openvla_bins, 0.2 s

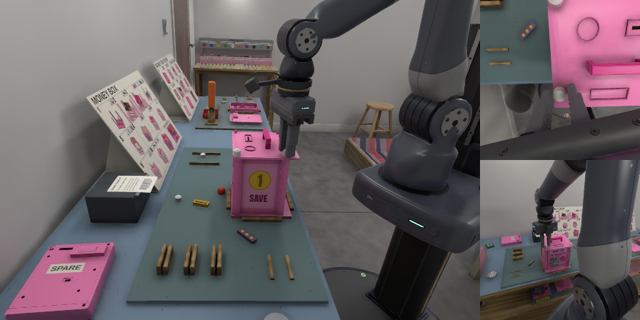R 104 -26 637, -3 90 43, -29 -42 86, 23. Base. Camera 443, 4 -90 -44

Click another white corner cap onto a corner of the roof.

129 121 126 128 128 128 54 128 128 128
